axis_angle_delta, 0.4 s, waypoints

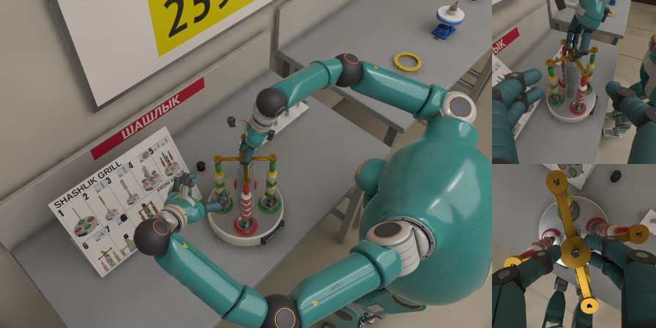R 493 135 333, 26 8 -96, 35 -94 2, 25, tips 0 -22 145, 12 19 146, -12 22 147. L 472 346 451, 9 -88 -47, -100 -10 0, 73, tips 0 45 146, 12 -44 147, -12 -44 147. Base. Camera 91 804 1334, 31 -51 -80, -86 -51 0

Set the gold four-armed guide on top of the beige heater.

right position: 0.0 0.1 -0.9; rotation: 0.25 0.24 -0.94 0.1; gripper: 1.0; thumb: 0.0 1.4 -0.5; index: 0.0 -1.0 -0.3; middle: 0.0 -1.3 -0.4
left position: 0.0 0.0 0.0; gripper: 7.3; thumb: 0.0 0.0 0.0; index: 0.0 0.0 0.0; middle: 0.0 0.0 0.0
base: 0.0 0.0 0.0
